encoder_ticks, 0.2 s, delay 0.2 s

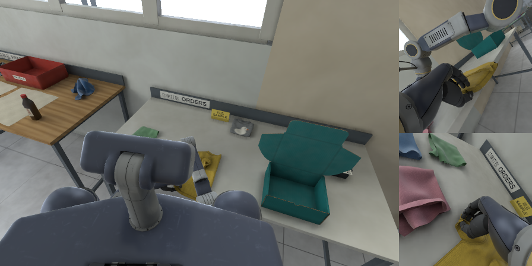R joints -15 43 -6 60 2 -66 3, 641 -16 15, 0 0 -100, 96 29 0, 7, tips 16 39 122, 21 59 124, 4 62 124, -13 59 121, -27 62 109. L joints 72 22 -96 92 95 -48 -78, 425 -17 21, 20 -61 -76, -25 72 -65, 14, tips 19 -30 123, 21 -58 124, 4 -61 124, -13 -58 122, -27 -60 109. Torso joints 546. Base. Camera -176 -97 923, 75 -2 -66, 0 -100 4
1881,2540,1981,2733,2072,1295,2088,7,16,39,122,21,59,124,4,62,124,-13,59,121,-27,62,109,2867,2303,954,3097,3132,1502,1156,14,19,-30,123,21,-58,124,4,-61,124,-13,-58,122,-27,-60,109,546,0,0,2048

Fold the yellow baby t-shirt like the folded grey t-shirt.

1881,2541,1981,2731,2073,1296,2088,7,16,37,123,21,59,125,4,62,124,-13,58,121,-27,60,109,2877,2300,951,3091,3139,1495,1141,17,14,-30,125,21,-63,125,4,-64,125,-13,-64,122,-27,-66,109,546,0,0,2048
